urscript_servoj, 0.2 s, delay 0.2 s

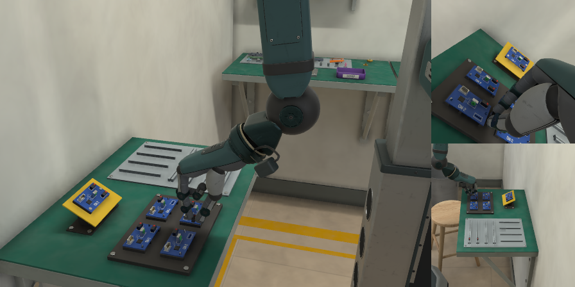R joints 89 56 133 -54 7, 89 -428 48, 7 -14 -99, -7 -99 14, 0, tips 15 37 125, 16 55 126, 7 44 72. Torso joints 755. Base. Camera 626 -256 427, -88 -22 -41, -25 97 0
servoj([1.5491, 0.9794, 2.3159, -0.9407, 0.1195])
rq_move(255)
set_thumb([0.015, 0.037, 0.125])
set_index([0.016, 0.055, 0.126])
set_middle([0.007, 0.044, 0.072])
set_torso([0.755])
set_base([0.000, 0.000, 0.0000])

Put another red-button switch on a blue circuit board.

servoj([1.5459, 0.9796, 2.3157, -0.9408, 0.1216])
set_thumb([0.015, 0.041, 0.124])
set_index([0.017, 0.053, 0.125])
set_base([0.008, 0.000, 0.0002])
